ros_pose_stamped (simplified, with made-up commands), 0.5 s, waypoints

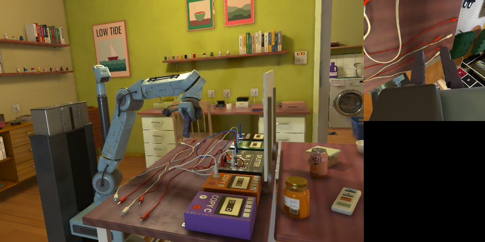R 534 -145 179, 3 -52 -85, 14 -84 52, 23. Base. Camera 853 -972 392, -37 91 -19, 93 36 -7
pose: {position: {x: 0.5341, y: -0.1455, z: 0.1788}, orientation: {x: 0.960, y: 0.071, z: -0.006, w: 0.271}}
gripper: {position: 0.0232}
base: {forward: 0.0000, left: 0.0000, turn_left: 0.000}

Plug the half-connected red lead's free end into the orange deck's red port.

pose: {position: {x: 0.5201, y: -0.2453, z: 0.1539}, orientation: {x: 0.888, y: 0.308, z: -0.148, w: 0.308}}
